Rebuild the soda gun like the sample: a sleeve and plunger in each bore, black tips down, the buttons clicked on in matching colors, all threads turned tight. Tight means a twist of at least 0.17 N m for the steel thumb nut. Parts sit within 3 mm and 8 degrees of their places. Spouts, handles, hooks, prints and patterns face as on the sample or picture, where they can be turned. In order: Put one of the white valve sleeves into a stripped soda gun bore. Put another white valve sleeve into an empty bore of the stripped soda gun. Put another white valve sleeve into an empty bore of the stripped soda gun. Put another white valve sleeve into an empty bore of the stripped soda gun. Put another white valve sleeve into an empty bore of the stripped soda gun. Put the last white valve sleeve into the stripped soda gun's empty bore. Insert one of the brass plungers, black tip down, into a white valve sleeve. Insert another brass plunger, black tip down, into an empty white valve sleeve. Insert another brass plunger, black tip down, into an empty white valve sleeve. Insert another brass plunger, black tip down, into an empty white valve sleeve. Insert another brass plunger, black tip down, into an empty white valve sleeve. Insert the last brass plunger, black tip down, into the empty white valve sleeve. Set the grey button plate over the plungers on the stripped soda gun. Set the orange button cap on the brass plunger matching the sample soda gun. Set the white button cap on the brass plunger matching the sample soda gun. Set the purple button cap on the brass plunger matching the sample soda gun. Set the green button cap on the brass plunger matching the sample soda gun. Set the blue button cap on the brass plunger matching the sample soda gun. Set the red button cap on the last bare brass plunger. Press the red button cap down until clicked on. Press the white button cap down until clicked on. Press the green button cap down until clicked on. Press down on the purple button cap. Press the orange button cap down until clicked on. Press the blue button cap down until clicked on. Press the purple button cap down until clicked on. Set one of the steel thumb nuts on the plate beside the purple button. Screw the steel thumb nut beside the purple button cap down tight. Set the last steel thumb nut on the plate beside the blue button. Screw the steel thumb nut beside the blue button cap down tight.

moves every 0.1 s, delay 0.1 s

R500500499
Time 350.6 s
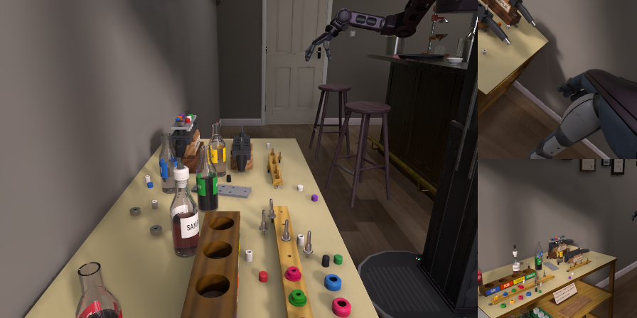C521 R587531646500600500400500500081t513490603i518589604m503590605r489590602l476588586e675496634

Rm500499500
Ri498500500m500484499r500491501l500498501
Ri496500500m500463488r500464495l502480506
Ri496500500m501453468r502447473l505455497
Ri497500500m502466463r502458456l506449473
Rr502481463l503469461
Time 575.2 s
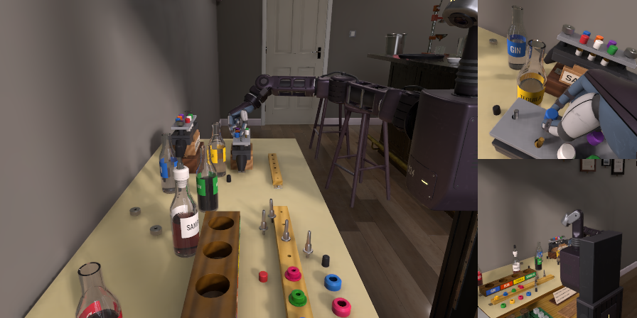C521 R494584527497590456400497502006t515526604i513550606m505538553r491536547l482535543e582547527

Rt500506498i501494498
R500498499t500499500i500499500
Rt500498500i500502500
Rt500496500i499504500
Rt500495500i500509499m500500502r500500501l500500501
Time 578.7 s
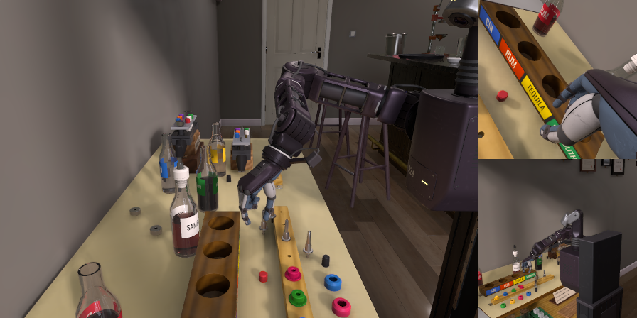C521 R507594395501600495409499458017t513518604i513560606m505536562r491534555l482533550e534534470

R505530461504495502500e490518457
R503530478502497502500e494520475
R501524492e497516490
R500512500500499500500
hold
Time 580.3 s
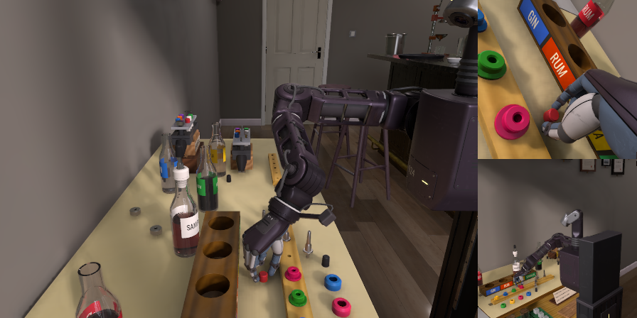C521 R509612382500600500413500451010t513523604i513554606m505536562r491534555l482533550e530545458

Rt500504500i501493500
Rt500502500i501496499
Rt501507498i501492497m500500499r500500499l501500499
Rt501512496i502489495m500500497r500500497l501500498
hold
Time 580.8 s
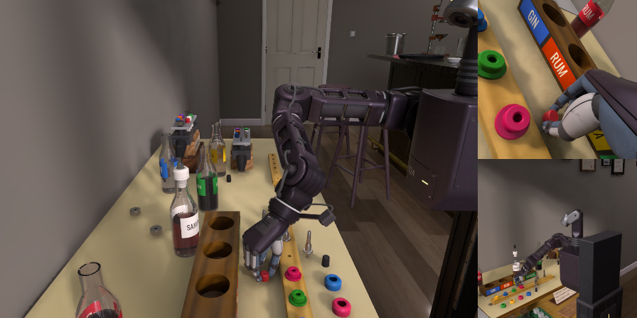C521 R509612382500600500413500451006t513524605i513549606m505536562r491534555l482533550e530545458

Rt501513496i502488496m500500497l501500498
Rm500500497r500500498l501500498
Rr500500498
Rt502512497m500500497r500500498l500500498
hold
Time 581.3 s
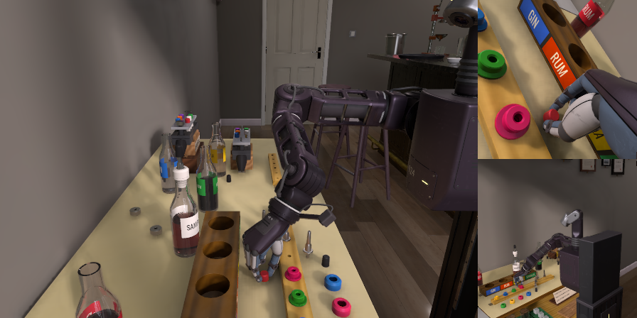C521 R509612382500600500413500451005t512525604i514550606m505537557r492534551l483533547e530545458

Rt503512497m500500498r500500498l500500498
Rm500500498r500500498
hold
hold
Rm500501499r500501499l500501499
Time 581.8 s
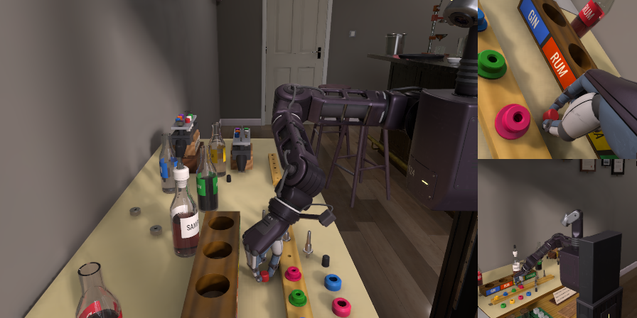C521 R509612382500600500413500451005t513525604i514550606m506537554r492533549l482533544e530545458

hold
hold
R501494500
R501487500
R501478501t502510497i501489496r500501499l500501499
R500471504
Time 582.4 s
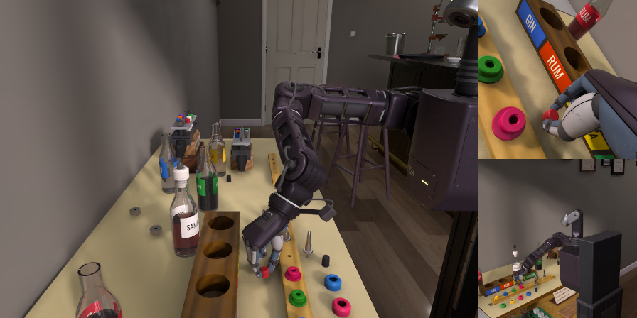C521 R509607382500600500413500451006t514525604i514550606m506538553r492534548l482534543e531542459

R500465516500499500500e506474520
R500463531r499501499e510471534
R499471545500498500500e514479546
R499482553e517489552
R499489555500498500500e521494554
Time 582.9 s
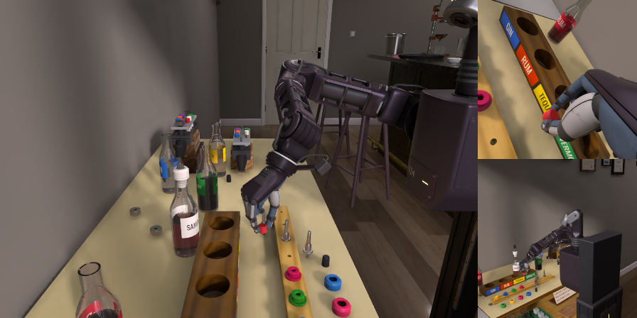C521 R508592400500600500414499450006t514525604i514549606m506538553r491536547l482535543e536531478

R498491556t501510497i501490497
R498491556501498500500
R499492556501498499500
R499492555501498499500e535501545
R499492556501498500500e537502540
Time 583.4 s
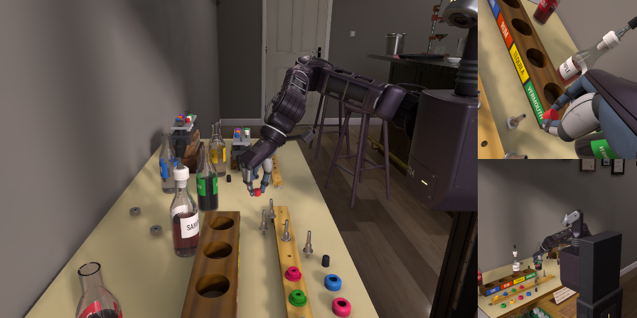C521 R507587431500600500416500446006t514525604i513550606m506538553r491536547l482535543e552531505

R498491555500498500500e538505536
R498491555500498500500e538508532
R498492556
R498492556501498500500
R498492556
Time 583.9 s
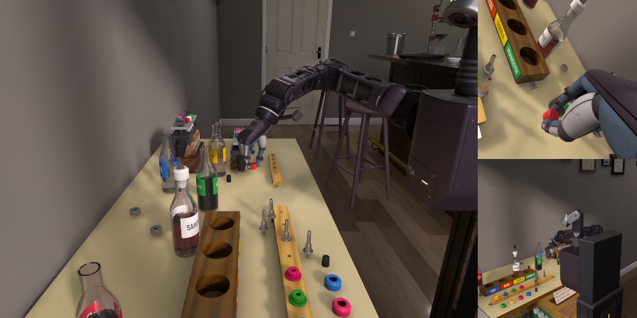C521 R506583461500600499417499444006t514525604i513550606m506538553r491536547l482535543e572536521

R498492556501498500500
R499491555501498500500t500509497
R499491555501498500500
R498492555501498500500e516504506
R498492555501498500500e512503504
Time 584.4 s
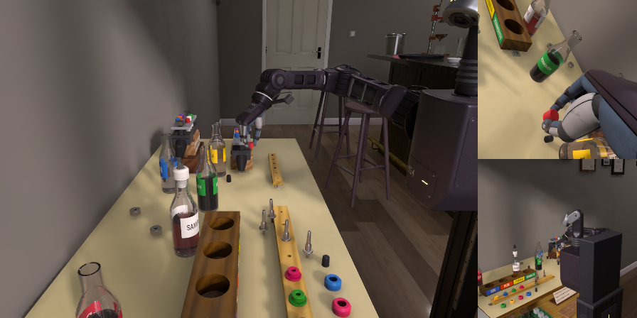C521 R505579491500600499419500441006t514525604i513550606m506538553r491536547l482535543e585541528

R498491556501498500500e506501502
R498492555501498500500
R497495556501498500500
R498500553501498500500
R499507537501498500500
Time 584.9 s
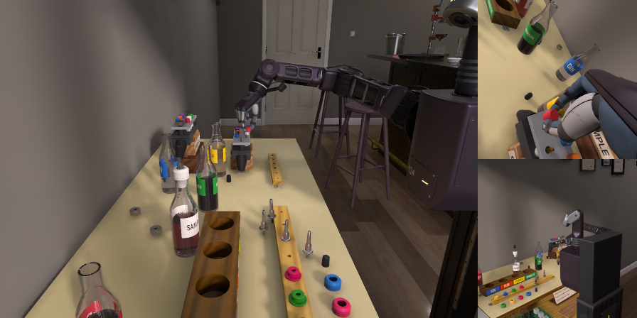C521 R503576521500600499421499438006t514525604i513550606m506538553r491536547l482535543e585542528

R499513520
R500510507
R500504501
hold
hold
hold
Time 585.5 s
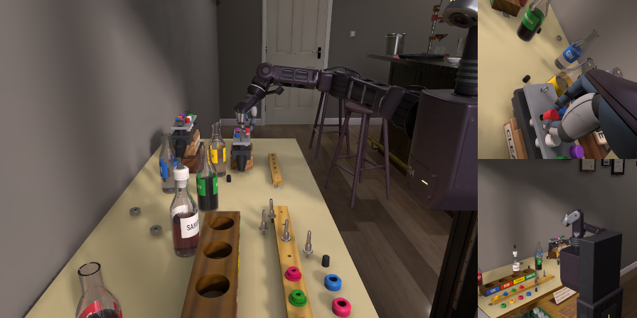C521 R503580527500600500422500437006t514525604i513550606m506538553r491536547l482535543e583543527

hold
R500499498
hold
R500499498
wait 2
R500501498498500503500t500511498i502488496
R499503498496500505500t500512497i502487495
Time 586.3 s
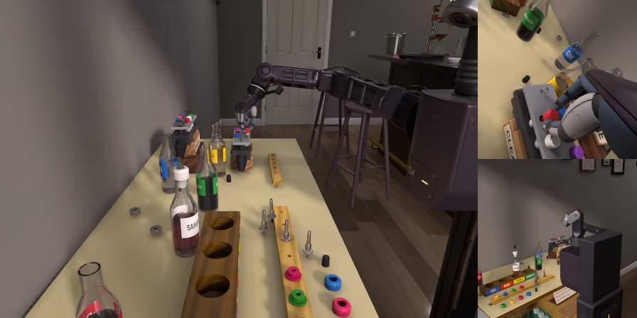C521 R503580527498600499422498437006t513525604i513550606m506538553r491536547l482535543e584543527

R499505499497500504500
R500506500
R500507499
R501507498
R501505499
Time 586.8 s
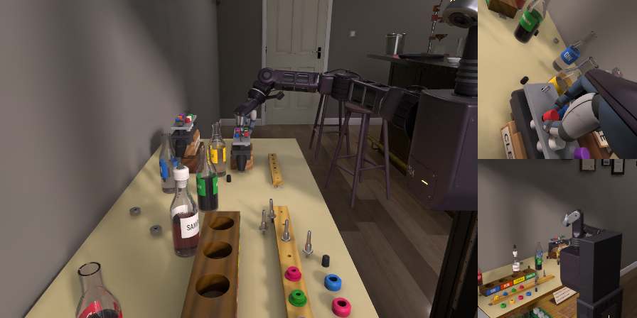C521 R502584526495600496422494437006t512525604i513549605m506538553r491536547l482535543e585545528

hold
hold
hold
R500499499t501506498i501494498
Rt500499500i500500501
R501499499t500498500i500502500
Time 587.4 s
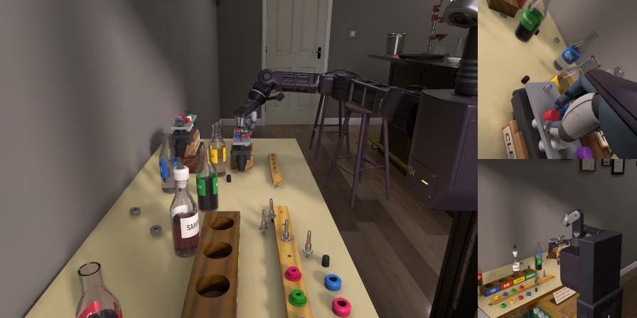C521 R502584526495600496422494438007t512524604i513550606m506538553r491536547l482535543e585545528

Rt500496500i500504499
Rt500494500i499508499m500500502r500500501l500500501
Rt500497500m500500503r500498505l501498502
Rt501500500i500504500m500499503r500499504l501498504
R500496498m500498504r501498504l500499503
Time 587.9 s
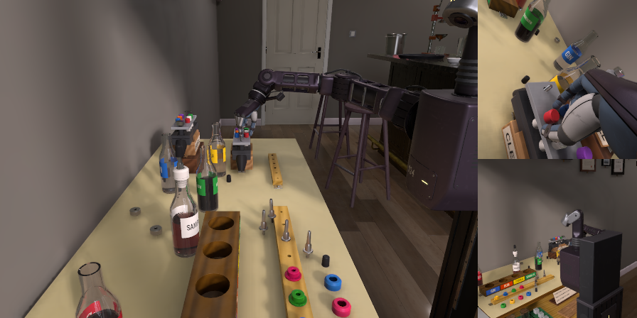C521 R502584527495600496422494437016t512520604i512558605m506537556r491534550l482533545e585545528

R500487499m500499504r500500504
R500482499m500500505r500500504l500500503
R501488499
hold
R501499499l500500501
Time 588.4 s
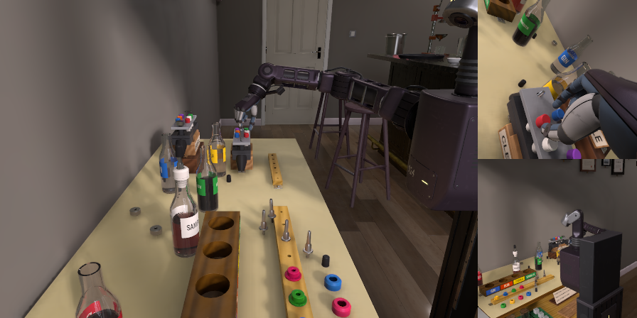C521 R502579527495600496422494438014t513521604i513558605m506536562r491534555l482533549e585544528

hold
Rt501501500i500501500m500500501
Rt517508500i500514500m499499507r500499503l501500501
Rt536524491i501534496m498514532r500501518l501499508
Rt541540478i506550484m497554542r497527542l496510529
Rt524549466i507544479m499583520r494572534l487543535
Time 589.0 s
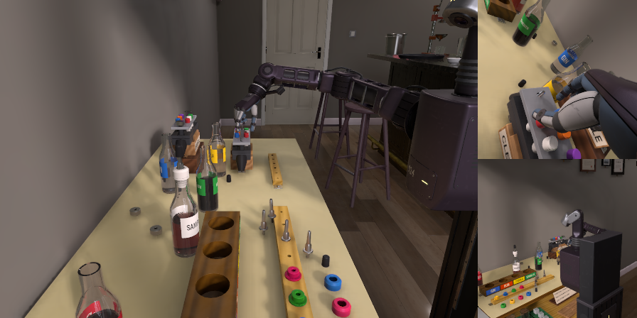C521 R503579526495600496422494438018t549542597i514592601m504551596r491536578l483533562e585544528

Rt496547465i507524485m500576490r494585505l482564516
Rt489529477i505509492m501542480l487556495
Rt495509492i502503497m501509493r500515491l494525490
Rt500497503i497490509m500489508r501498501l499507494
Rt497486510i492464521m499451517r502471514l501492505
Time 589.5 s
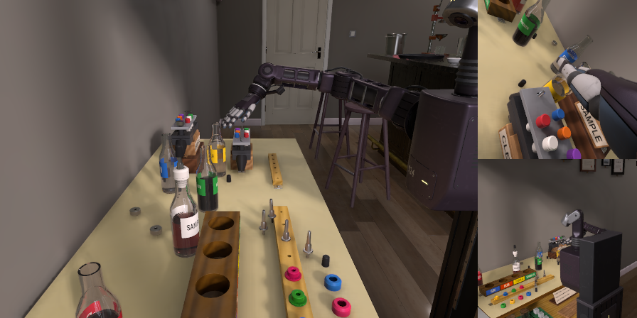C521 R502579526495600496422494437022t551584564i521616587m504621593r486615589l465597578e585544528

Rt488476511i493438521m500422493r504434503l508460509
Rt478466505i497438509m502430465r505426474l515438488
Rt474467496i500461500m503463461r504450458l513449469
Rt482477494l511478466
Rt489487496i500494498m500498494
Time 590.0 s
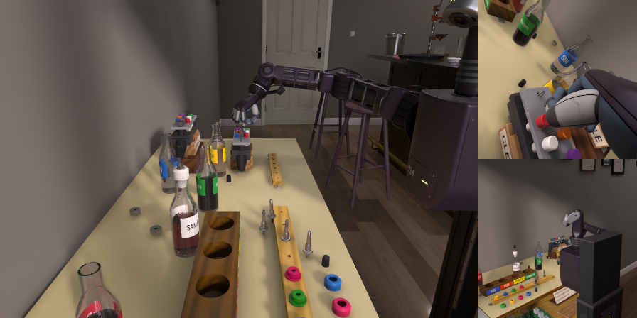C521 R503579526495600496422494437000t524543571i514545606m505537567r491533562l480533557e585544528

Rt495495498i500497499m500500496r500499495l501500494
R500494497499500501500t499498498i500496499m500500497r500501496l500500498
R501479492497500502500t498498499
R502470490496501503500l500500499e505491500
R501480493497501502500e502494500
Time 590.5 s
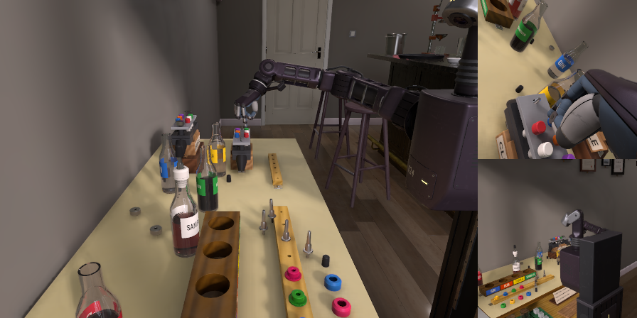C521 R503572524492599493422490438000t518537568i514541605m505537563r491534556l481532551e586542528

R501493497e500498500
R500500499
hold
B500498500
B498490502
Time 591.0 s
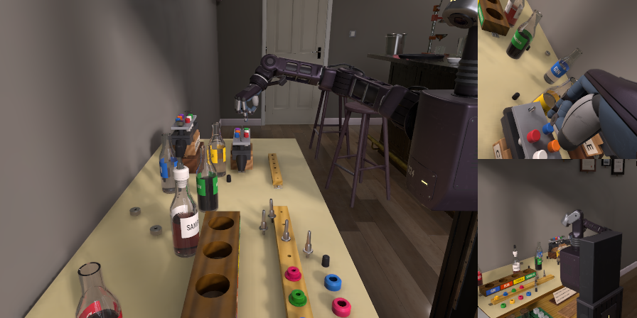C521 R503570524492599492422488439000t517537568i514540605m505537563r491534556l481533550e586541528

B496478505
B495470507
B495472506
B497483504
hold
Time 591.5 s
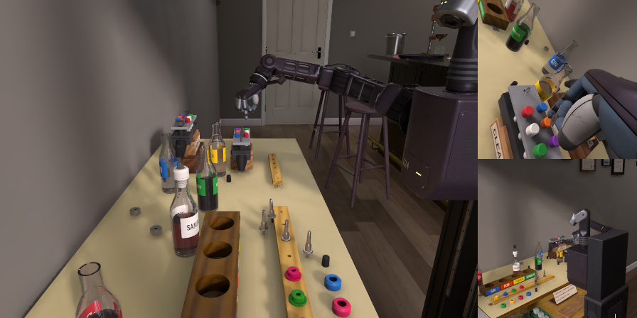C521 R503571535492599491423488437000t517537568i514540605m505537563r491534556l481533550e586541540

hold
hold
hold
hold
hold
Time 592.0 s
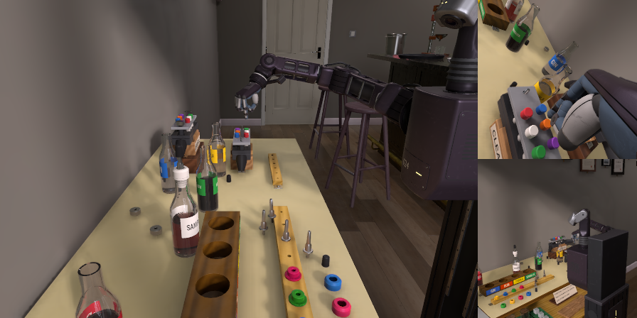C521 R503570533492599491423488437000t517537568i514540605m505537563r491534556l481533550e586541539

hold
hold
hold
R501502497499500501500
R502516489495500503500
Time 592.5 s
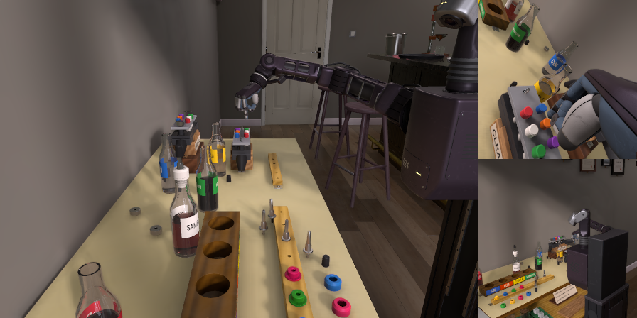C521 R503570533491599491423488437000t517537568i514540605m505537563r491534556l481533550e586542539

R502529482491501505500
R502523486493501504500
hold
R501500498499500501500
hold
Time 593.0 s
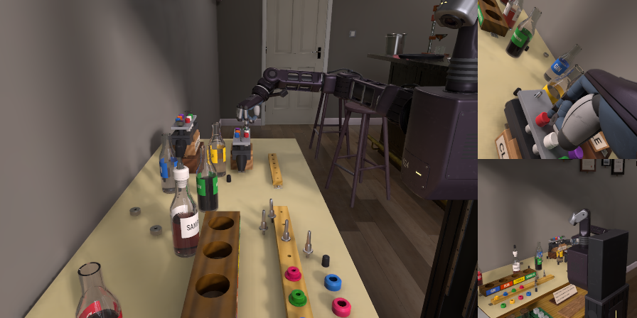C521 R503579528486597482424478439000t517537568i514540605m505537563r491534556l481533550e591546541

hold
R500503500
R500506500
R500510499
R500513498
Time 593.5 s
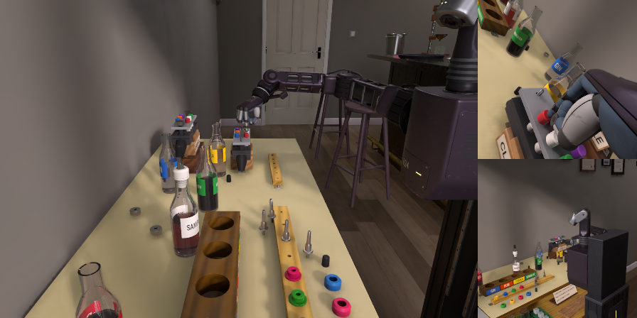C521 R503581528486597482424477439000t517537568i514540605m505537563r491534556l481533550e591547541

R501514499
R501516500
R500509501
R500501500
R499495500
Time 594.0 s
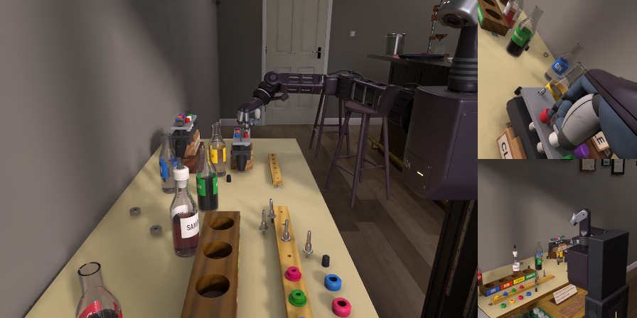C521 R504581528485597482424477439000t517537568i514541605m505537563r491534556l481533550e591547541

R500491502
R501492513
R502496524
R501499519
hold
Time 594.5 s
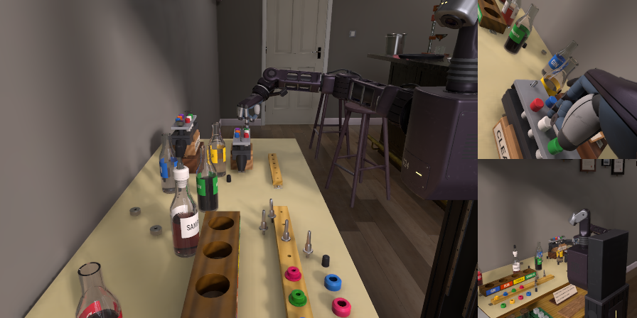C521 R504579536486597482424478439000t517537568i514540605m505537563r491534556l481533550e589546541

hold
R501499498
R501500499
R501503499
R501506499
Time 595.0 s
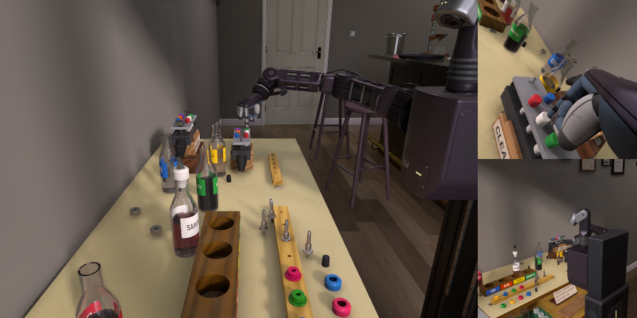C521 R504579536486597482424478439000t517537568i514540605m505537563r491534556l481533550e589546541

R500510499
R499512499
R500514500
R500516500
R500509501
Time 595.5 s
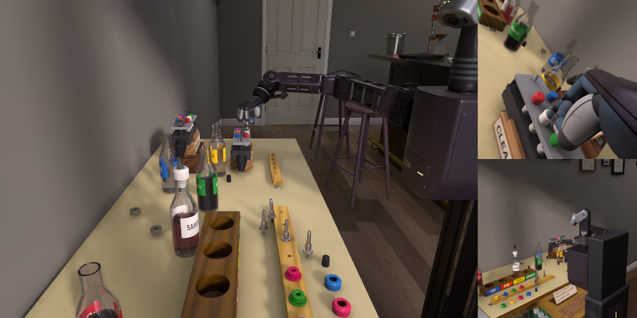C521 R504581535484597481424476440000t517537568i515539604m505537563r491534556l481533550e589547541

R499501501i500501500
R499495500
R500491501
R501492513i500499500e493494498
R501496524i500498500e488494496
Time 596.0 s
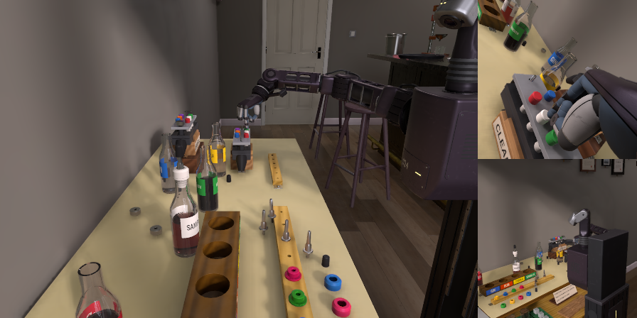C521 R504579538486597482424478439000t517537568i514540604m505537563r491534556l481533550e588546540

R500499518i500499500
R500499506i500501500
hold
hold
R500503498
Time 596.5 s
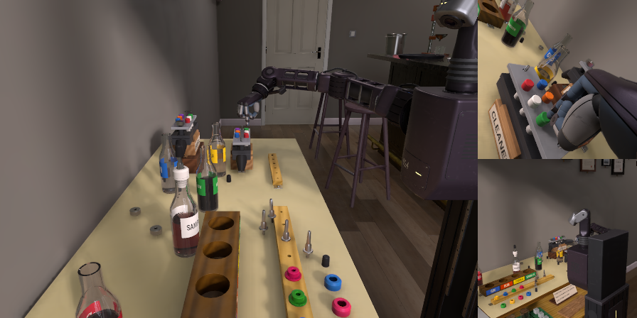C521 R504579543486597482424478439000t517537568i515538604m505537563r491534556l481533550e586545540

R499507498i500501501
R499511498
R500513498
R501515499
R500517501i499502501
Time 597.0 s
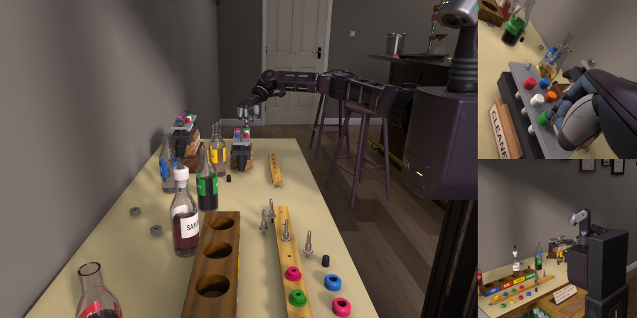C521 R504581542484597482424476440000t517537568i515537603m505537563r491534556l481533550e585546540

R500510502
R499501501i499504501
R499496500i499505501
R497492499
R486491499i499503501
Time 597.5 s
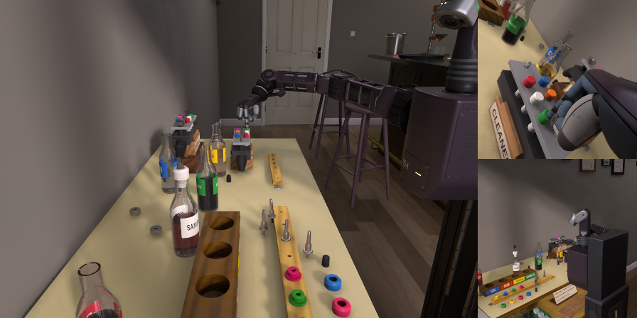C521 R503580543486597482424478439000t517537568i515539604m505537563r491534556l481533550e585546539

R475495500i500502501
R480499499
R492500499i500499500
Ri500499500
hold
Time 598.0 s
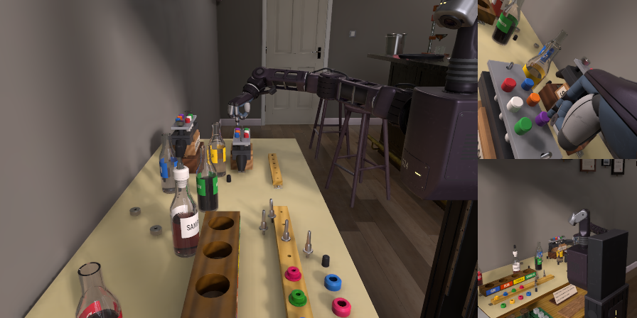C521 R496579544486597482424478439000t517537568i514540605m505537563r491534556l481533550e575545535

hold
hold
R501502498
R500505497
R500510498
R500513499
